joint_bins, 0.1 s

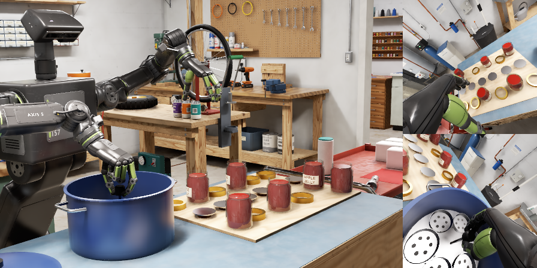R joints 95 56 -95 128 59 -67 59, 446 -151 1014, 3 -1 -100, 94 34 2, 18, tips 15 29 124, 23 61 125, 5 61 125, -10 43 56, -22 42 51. L joints 12 102 23 123 98 -82 38, 366 351 1197, 0 0 -100, -100 0 0, 96, tips 15 12 123, 21 -106 124, 4 -106 125, -13 -107 122, -28 -104 102. Torso joints 443. Base. Camera 1327 -1119 1383, -54 83 -17, 84 54 -3

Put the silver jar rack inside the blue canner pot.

127 128 126 128 126 129 129 7 128 128 128 128 128 128 128 128 128 128 128 128 128 128 128 128 128 128 128 128 128 128 255 128 128 128 128 128 128 128 128 128 128 128 128 128 128 128 128 128 128 128
